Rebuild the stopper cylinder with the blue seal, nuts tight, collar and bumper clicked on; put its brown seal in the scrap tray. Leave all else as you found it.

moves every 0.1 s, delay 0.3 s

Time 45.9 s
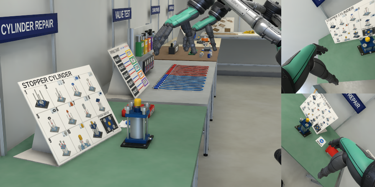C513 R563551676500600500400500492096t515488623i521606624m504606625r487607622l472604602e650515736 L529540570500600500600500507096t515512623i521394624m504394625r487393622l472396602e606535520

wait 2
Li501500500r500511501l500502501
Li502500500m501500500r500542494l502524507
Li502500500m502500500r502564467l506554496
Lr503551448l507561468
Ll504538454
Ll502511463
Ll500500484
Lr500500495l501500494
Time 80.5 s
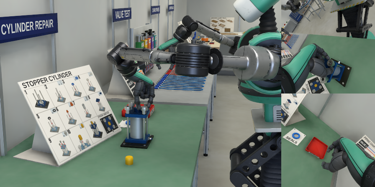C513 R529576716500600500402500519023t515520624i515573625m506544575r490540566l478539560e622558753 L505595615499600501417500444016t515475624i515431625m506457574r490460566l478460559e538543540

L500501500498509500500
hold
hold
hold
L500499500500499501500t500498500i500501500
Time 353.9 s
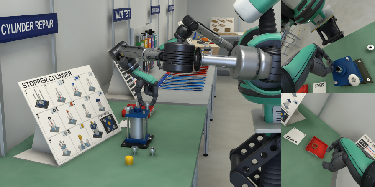C513 R530576716500600500402500520022t515522624i515573626m507544574r490540566l479539559e620563752 L508597630500600500400500498010t515471624i515437625m507455562r490457556l478458551e531545568

L500496498500440500500t501502500i500498500e514493445
L500497498500439500500t500502500i500498500e519492445
L500498498501439500500t500501500
L500499499502442501500e523487458
Re500498500 L500499500502449501500m500500501r500501501l500500501e521478471
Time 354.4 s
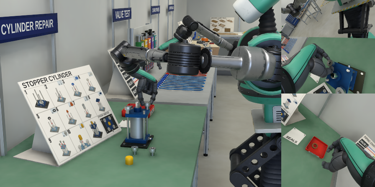C513 R530576716500600500402500520022t515522624i515573626m507544574r490540566l479539559e620563752 L508595630500600499426499433014t516474624i515434625m507455562r490457556l478458551e535543549

L500499500501455500500
L500500499501458500500m500501502r500501502e514473491
L500500499500460501500m500501503l501501502
L500499500500461501500r500500502e505482502
L501500500500459500500e497499505
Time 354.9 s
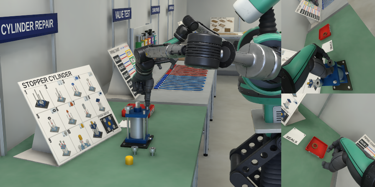C513 R530575716500600500402500520022t515522624i515573626m507544574r490540566l479539559e620563752 L508595629501600499516499401016t516475624i515433625m507455563r490458557l478458551e545535531

L500500500500455500500r500500501
L499500500500451501500i500499500m500500502r500501502l500500501
L500499501500446501500l500500502
L501499501499442500500m500500502r500500502l500500503
L501499501499440500500m500500502r500500503e484487557
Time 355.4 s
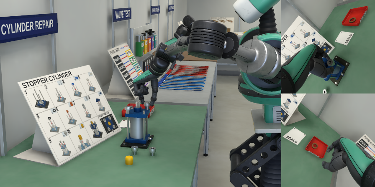C513 R530576716500600500402500520022t515522624i515573626m507544574r490540566l479539559e620563752 L508595629501600500580499440015t516475624i515432625m507456566r490458559l478459553e546528533

L501500501499439500500m500500502
L501501500499439500500m500500502l500500502
L502503500499439499500m500500502r500500502e492505552
L502505499499439499500m500500502e499498549
L502505500499441499500m500500502l500501501e501500542
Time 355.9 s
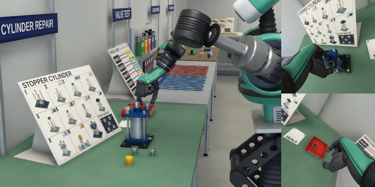C513 R530575716500600500402500520022t515522624i515573626m507544574r490540566l479539559e620563752 L508595629500600502592499540016t515475624i515431625m507457569r490459563l478459556e538522557

L502503501499460499500m500500502r500501501
L502501500499483499500m500500502
L501500499m499500502r500501501l501500501
Ll501500501
Lt500499500i500501500m500499501
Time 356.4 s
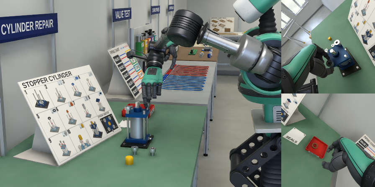C513 R530575716500600500402500520022t515522624i515573626m507544574r490540566l479539559e620563752 L508597629499600501519500598016t516475624i515431625m507457571r490459565l478460558e536524578

L500500501500501500500t500496500i500505500
L500500500500502500500
L500499500500506500500t500496500i500505500
L500499499500512500500t499500500
L500499499500529500500t500495499i501506498r500500499l500500499
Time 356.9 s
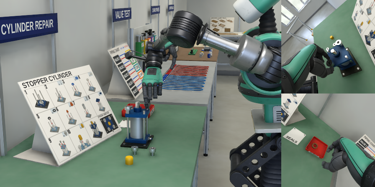C513 R530575716500600500402500520022t515522624i515573626m507544574r490540566l479539559e620563752 L508597629500600500512500599014t516474624i515433625m506456574r490460566l479460560e536524579

L500500499500548500500t501488497i502512496m500500497r500500497l500500497e505486475
L499499499500558500500t501482495i502516494
L499499499500560500500i502515495m500500497r500500497e508489457
L499499500500560500500m500500497r500500497l501499498
L499499499500560500500t500483495m500500497l501499498e511502446
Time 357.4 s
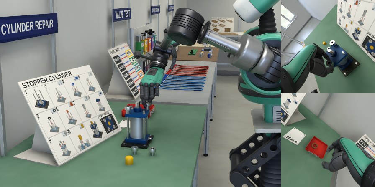C513 R530576716500600500402500520022t515522624i515573626m507544574r490540566l479539559e620563752 L508597629500600500553500585010t516472624i516437625m507456573r490460565l479460558e537521573

L500499499500560500500m500500497r500500497l501499498
L500499499500559500500i503515495m500500497r500500497l500500498e515514446
L500499499501553500500
L500499499501546500500t500485495m500500497r500499498l500500498e512513468
L500499499501542500500
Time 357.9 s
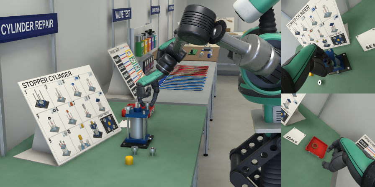C513 R530575716500600500402500520022t515522624i515573626m507544574r490540566l479539559e620563752 L508597629501600499600499501009t516471624i515437625m507456569r490460561l479460555e542520547

L500498500501540500500t499486496i502517495m500500497r499499498l500499498
L500498500501538499500
L500499500501538499500
L500499500500539499500t500486496i502518494m500499499r500498499
L500499499500542499500
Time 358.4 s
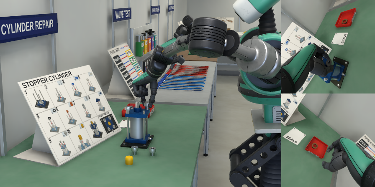C513 R530576716500600500402500520022t515522624i515573626m507544574r490540566l479539559e620563752 L508597629499600499556500417009t516470624i516436625m507456564r490459557l479459552e547527532

L500499500500545498500
L500499500500551498500e480517530
L500498500500557498500
L500498500500560499500e479511549
L501499500500561499500
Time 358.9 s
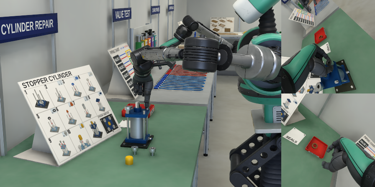C513 R530576716500600500402500520022t515522624i515573626m507544574r490540566l479539559e620563752 L508597630499600499484499401009t516470624i515436625m507455562r490457556l478459551e542540534

L501498501499561499500e487501558
L501498501498556499500
L501498501498535499500
L501498500499513499500
hold
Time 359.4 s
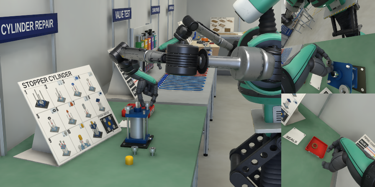C513 R530576716500600500402500520022t515522624i515573626m507544574r490540566l479539559e620563752 L508597630499600501405500469009t516470624i515436625m507455562r490457556l478459551e532545559

Lt499488496i503515495
Lt499493498i502509497
L500498500500497500500t500496499i501505499
L500497500500491501500t500499500i499500500
L500496500500476501500t501500500i499499500e502496480
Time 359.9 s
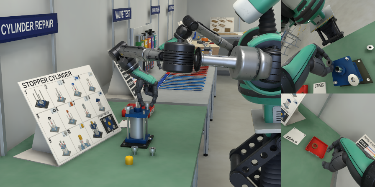C513 R530575716500600500402500520022t515522624i515573626m507544574r490540566l479539559e620563752 L508597630500600501400500500010t516470624i515437625m507455562r490457556l478459551e531545568

L500495499500457500500t501501500i500499500e505495463
L500496498500444500500t500502500i500498500e510496449
L500497498501440500500t500502500i500498500e515495445
L500498498501439500500t500502500i500497500
L500499499501439500500t500502500e523488452
